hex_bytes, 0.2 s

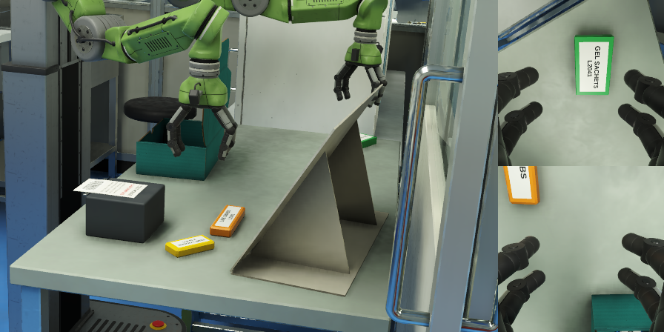R -69 428 1537, 1 100 1, -99 1 14, 73, tips 18 -44 146, 18 45 147, -18 45 147, -18 -44 146. L 318 418 2101, -1 100 0, 77 1 -64, 76, tips 18 46 147, 18 -46 147, -18 -46 147, -18 46 147. Base. Camera 1342, 2 29 96, 100 -6 0

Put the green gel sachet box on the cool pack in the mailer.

8008008008008008006B78008008008008008008008008008008008008008008008008008006638008008008008008008008008008008008008CB7C2802
